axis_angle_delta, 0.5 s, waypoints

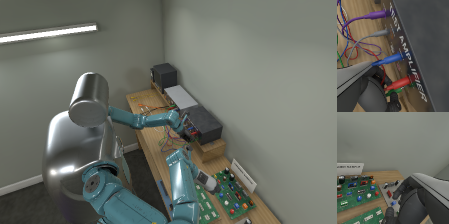R 436 -300 1023, 17 12 -98, 58 -82 0, 11, tips 17 28 106, 18 66 108, 7 43 74. L 554 4 943, 51 -70 -50, 0 -58 81, 0, tips 16 -36 106, 19 -56 109, 6 -45 62. Base. Camera 165 -598 1743, 28 73 -62, 92 -39 -4

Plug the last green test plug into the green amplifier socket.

right position: 0.1 -0.1 0.0; gripper: 1.2; thumb: -0.1 0.0 -0.1; index: 0.0 0.1 0.0; middle: 0.0 0.0 0.0
left position: 0.6 0.4 0.4; rotation: 0.22 -0.39 0.89 1.4; gripper: 0.1; thumb: 0.4 -2.1 -1.3; index: 0.4 2.0 -1.5; middle: 0.0 0.0 0.0
base: 0.0 0.0 0.0
